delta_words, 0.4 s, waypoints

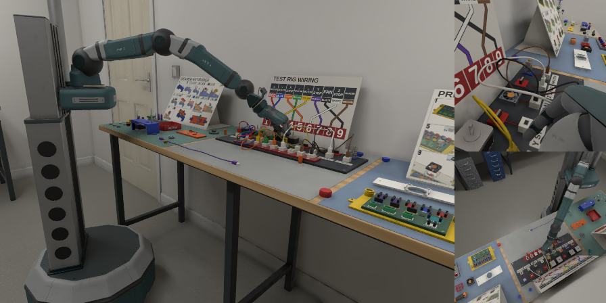R 231 231 1095, 37 84 40, 68 5 -73, 12, tips 15 28 124, 15 67 125, 7 43 74. Base. Camera 297, 1 27 96, 100 -3 0

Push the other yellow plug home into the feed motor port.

R left 10 up 54 near 10 cw 1 close 1t500500500i500500500m500500500 B500500500
